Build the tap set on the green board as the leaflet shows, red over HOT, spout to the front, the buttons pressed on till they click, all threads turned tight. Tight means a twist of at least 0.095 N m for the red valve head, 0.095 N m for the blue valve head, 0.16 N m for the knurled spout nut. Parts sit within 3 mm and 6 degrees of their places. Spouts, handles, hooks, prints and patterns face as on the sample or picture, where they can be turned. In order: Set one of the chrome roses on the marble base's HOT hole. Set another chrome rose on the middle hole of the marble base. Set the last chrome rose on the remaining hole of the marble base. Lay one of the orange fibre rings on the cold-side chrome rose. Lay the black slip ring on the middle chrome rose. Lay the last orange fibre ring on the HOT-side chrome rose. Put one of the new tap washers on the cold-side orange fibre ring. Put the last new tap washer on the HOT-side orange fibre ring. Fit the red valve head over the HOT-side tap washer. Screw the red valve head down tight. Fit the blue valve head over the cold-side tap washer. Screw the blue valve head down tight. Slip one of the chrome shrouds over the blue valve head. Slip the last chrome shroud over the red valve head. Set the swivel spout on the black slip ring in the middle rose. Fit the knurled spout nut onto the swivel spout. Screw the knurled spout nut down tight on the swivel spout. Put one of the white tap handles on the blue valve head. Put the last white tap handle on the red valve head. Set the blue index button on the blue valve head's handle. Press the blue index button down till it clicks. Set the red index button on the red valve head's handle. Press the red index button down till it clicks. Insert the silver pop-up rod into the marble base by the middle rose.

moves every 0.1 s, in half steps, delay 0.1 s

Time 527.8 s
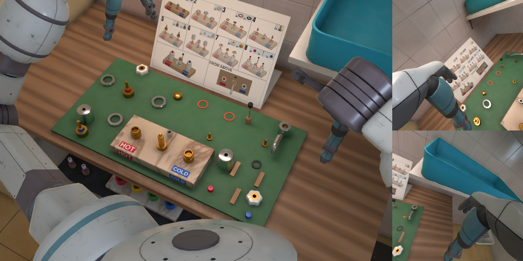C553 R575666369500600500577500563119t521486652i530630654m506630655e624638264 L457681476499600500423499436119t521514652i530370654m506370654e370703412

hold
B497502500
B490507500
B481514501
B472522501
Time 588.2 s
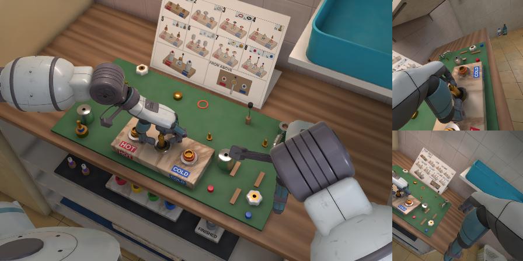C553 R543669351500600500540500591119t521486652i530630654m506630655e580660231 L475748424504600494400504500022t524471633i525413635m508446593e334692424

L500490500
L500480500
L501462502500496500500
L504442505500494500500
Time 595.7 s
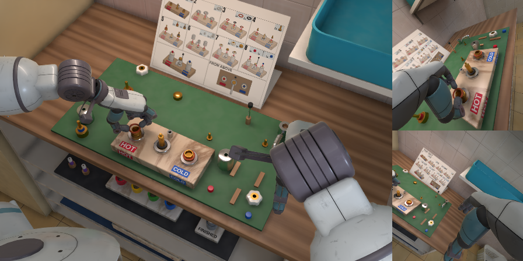C553 R543669351500600500540500591119t521486652i530630654m506630655e580660231 L455744435500600501405500468014t524466633i526418636m509445582e316687411

L503506495
L502510496
L500512500
L500512500
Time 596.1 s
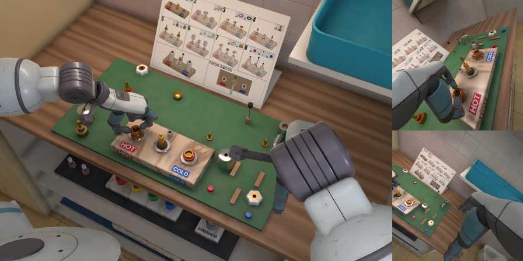C553 R543669351500600500540500591119t521486652i530630654m506630655e580660231 L455746434500600501405500468014t524466633i526418636m509445583e317688412

hold
L500502500
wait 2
Lt500499499i500502499
Lt500501500i500501500
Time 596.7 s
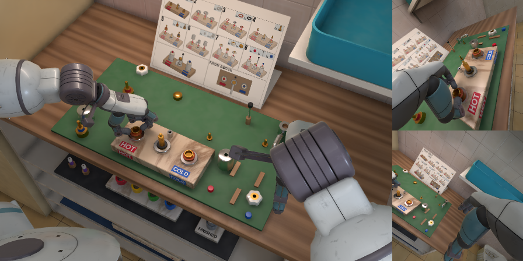C553 R543669351500600500540500591119t521486652i530630654m506630655e580660231 L455747434500600501405500468014t524466633i526418636m509445583e316688412

Li500499500
Lt500501500
Lt500501500i500498500
Lt500504500i499495500m500500504
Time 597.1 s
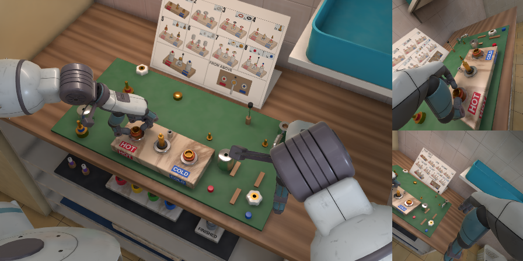C553 R543669351500600500540500591119t521486652i530630654m506630655e580660231 L455747434500600501405500468015t524467633i526417636m509445583e316688412

Lt500504500m500500507
Lm500500507
Lm500500506
hold
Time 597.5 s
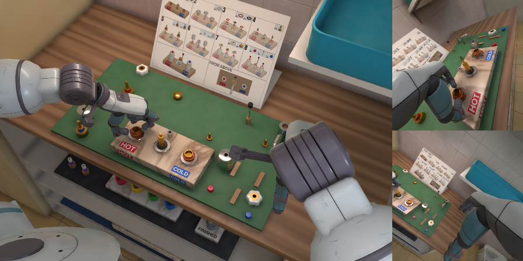C553 R543669351500600500540500591119t521486652i530630654m506630655e580660231 L455747434500600501405500468021t524471633i525413636m508446590e316688412

L500498500
Lm500500501
L500496500
L500496500
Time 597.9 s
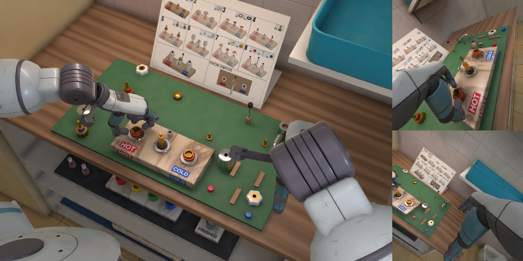C553 R543669351500600500540500591119t521486652i530630654m506630655e580660231 L455746434500600501405500468021t524471633i525413636m508446592e316688412

L500490500
L500480500
L507466499500502500500
L521456500500504500500
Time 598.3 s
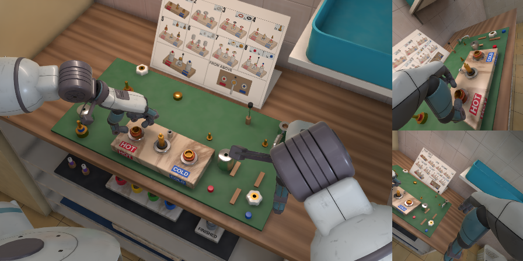C553 R543669351500600500540500591119t521486652i530630654m506630655e580660231 L455742434500600501405500469021t524471633i525413636m508446593e317687412

L545460501500508500500
L576476504500510500500
L598494504498512501500
L605504506498512501500
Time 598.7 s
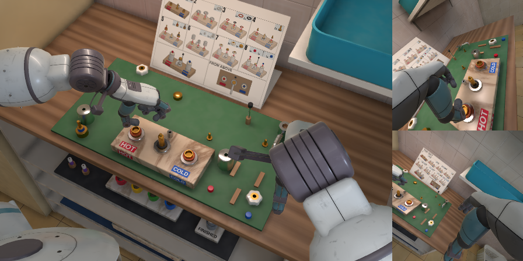C553 R543669350500600500540500591119t521486652i530630654m506630655e580660231 L470736435500600500403500475021t524471633i525413636m508446593e330690422

L603508505500512500500e599510558
L602508503502512499500e594508549
L602506503502512499500
L602510503500512497500
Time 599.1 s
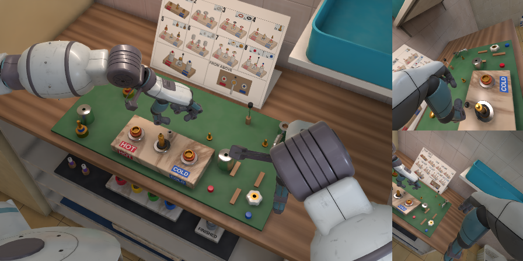C553 R543669351500600500540500591119t521486652i530630654m506630655e580659231 L491738435499600500401499484021t524471633i525413636m508446593e352693434

L593512505500510497500
L578512505502508499500
L552516503502506499500
L526520499
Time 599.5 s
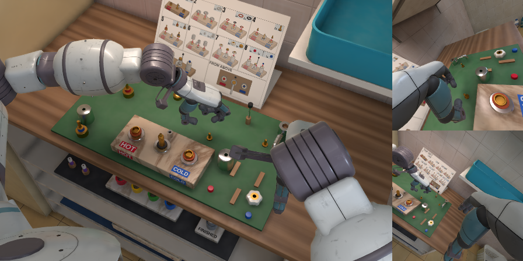C553 R544669351500600500540500591119t521486652i530630654m506630655e580659231 L508741436500600500400499491021t524471633i525413636m508446593e368696439

L506518500
hold
hold
hold
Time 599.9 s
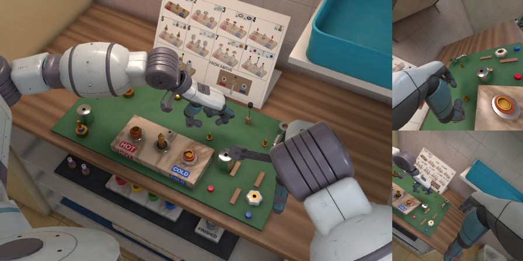C553 R543669351500600500540500591119t521486652i530630654m506630655e580659231 L509744436500600500400500491021t524471633i525413636m508446593e369697439

L503510497t500498500i500503499
L503520497t500495500i501506499
L503526495t500491500i501509500e503502500
L503524495t500489500e503502500
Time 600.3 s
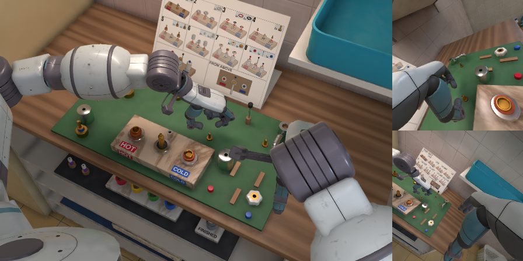C553 R543669351500600500540500591119t521486652i530630654m506630655e580659231 L509747436500600500400500491014t524467633i526418635m508446593e369698439

L503524497e503504500
L500526500t500502500i500501500
L500528500t500505499i500503499m500500499
L500528500t500506500i500502500m500500501
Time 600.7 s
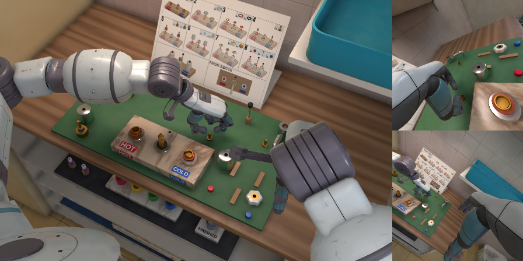C553 R543669351500600500540500591119t521486652i530630654m506630655e580660231 L510752435500600500400500491008t524463633i526422635m509446592e369699439

L500522500t500499500i500503500
L500516500t500496500m500500501
Li500501500
Lt500496500
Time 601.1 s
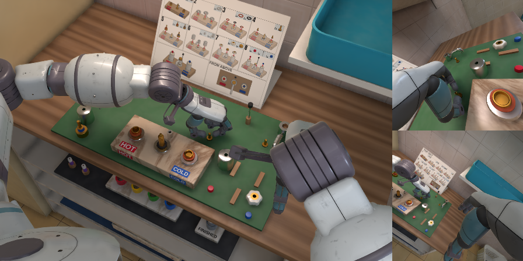C553 R543669351500600500540500591119t521486652i530630654m506630655e580660231 L510756435500600500400500491006t524462633i526425636m509446593e369700438

L500500500t500499499i500502499m500500499
Lt500501500i500501500m500500499
Lt500497500i500502500m500499500
Lt500496500i500504500m500500501
Lt500495500i501505500
Lt500496500i501505500
